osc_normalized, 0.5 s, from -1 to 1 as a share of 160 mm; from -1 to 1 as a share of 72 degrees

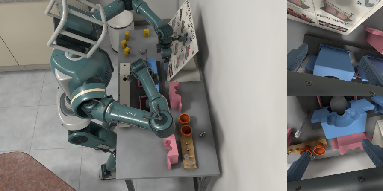R 345 -128 201, 33 -6 -94, 17 98 0, 110. L 451 83 161, -1 0 -100, -16 -99 0, 110. Base. Camera 149 -899 1378, 9 54 -84, 97 -24 -5

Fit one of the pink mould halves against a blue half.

[0.002, -0.774, -0.179, 0.018, 0.132, 0.025, -1.00, 0.024, -0.833, -0.082, 0.000, 0.000, 0.000, -1.00, 0.000, 0.000, 0.000]
